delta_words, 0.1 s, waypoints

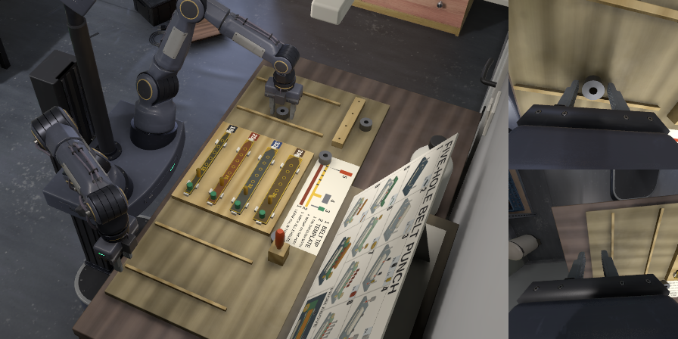R -305 1329 828, 0 100 0, 43 0 90, 30. L 101 1488 1487, -1 100 0, 94 1 -34, 54. Base. Camera 1524, 0 77 64, 100 -1 0

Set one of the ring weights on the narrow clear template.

R right 0 tipright 1 L left 1 up 1 tipright 1 close 20 B501501500
